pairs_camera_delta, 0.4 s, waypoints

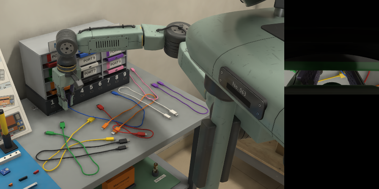R -272 27 1268, -13 78 61, 74 -33 59, 16. Base. Camera 737, 2 -85 -52

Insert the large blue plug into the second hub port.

position x=+0 y=+0 z=+0 rotation rx=-0.2 ry=+0.1 rz=-0.2 grip=+15 | base forward=+0 left=+0 turn_left=+0.0
